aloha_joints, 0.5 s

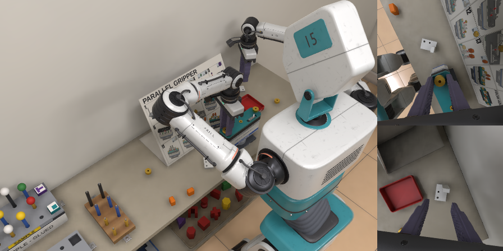R joints 95 31 -96 59 -84 89 -33, 599 -257 944, 0 0 -100, 88 -48 0, 51. L joints 120 22 -110 113 113 -73 163, 367 55 989, 1 0 -100, 99 -17 1, 31. Torso joints 360. Base. Camera -320 747 2070, 54 -40 -74, -60 -80 0
[2.090, 0.386, -1.913, 1.967, 1.971, -1.280, 2.844, 0.24, 1.654, 0.534, -1.677, 1.030, -1.474, 1.556, -0.580, 0.40, 0.360, 0.000, 0.000, 0.000]

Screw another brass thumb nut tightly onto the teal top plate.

[2.089, 0.387, -1.912, 1.967, 1.970, -1.280, 2.844, 0.00, 1.654, 0.533, -1.677, 1.029, -1.474, 1.556, -0.580, 0.40, 0.360, 0.000, 0.000, 0.000]
